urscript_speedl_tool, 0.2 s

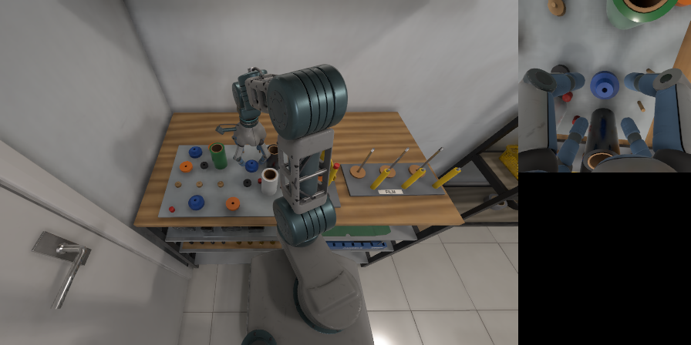R -31 597 502, 0 100 0, 62 0 79, 78, tips 0 -49 158, 48 0 157, 0 49 157, -49 0 158. Base. Head 2 55. Camera 687, 0 82 57, 100 0 0

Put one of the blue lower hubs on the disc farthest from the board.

speedl(in_tool([0.003, -0.001, 0.014, 0.00, 0.00, 0.00]), a=5)
rq_move(130)
set_thumb([0.000, 0.000, 0.000])
set_index([0.000, 0.000, 0.000])
set_middle([0.000, 0.000, 0.000])
set_ring([0.000, 0.000, 0.000])
set_base([0.000, 0.000, 0.00])
set_head([0.00, 0.00])
